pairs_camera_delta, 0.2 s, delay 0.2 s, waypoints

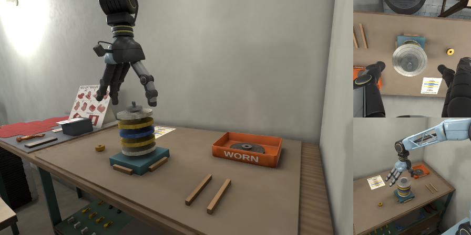R -140 -58 570, 7 97 23, -84 -6 55, 138, tips 0 -82 176, 30 119 162, 0 79 178, -30 124 157. Base. Camera 278, -7 -97 -22

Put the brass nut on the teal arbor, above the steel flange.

position x=-65 y=-38 z=+33 rotation rx=-0.1 ry=+0.0 rz=+0.0 grip=-27 thumb thumb_x=+0 thumb_y=+11 thumb_z=+0 index index_x=+0 index_y=+5 index_z=-5 middle middle_x=+0 middle_y=-17 middle_z=-1 ring ring_x=+0 ring_y=+0 ring_z=+0 | base forward=+0 left=+0 turn_left=+0.0
